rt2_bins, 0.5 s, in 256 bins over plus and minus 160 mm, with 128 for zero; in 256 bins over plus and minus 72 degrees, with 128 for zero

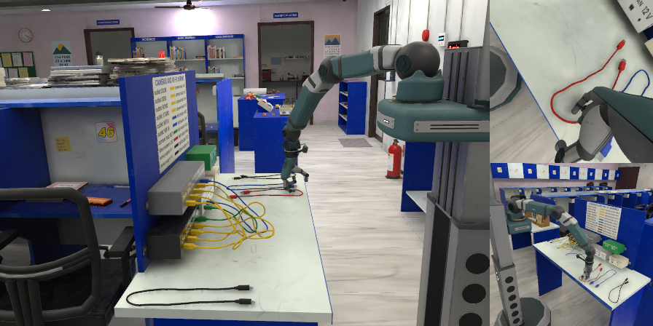R 367 -477 23, -57 -19 -80, 76 24 -60, 37, tips 15 9 116, 16 79 115, 6 43 74. Base. Camera 398 1186 546, 12 -96 -24, -99 -11 -3

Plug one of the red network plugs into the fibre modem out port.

0 128 128 155 128 128 128 119 128 128 128 128 130 127 128 128 128 128 128 128
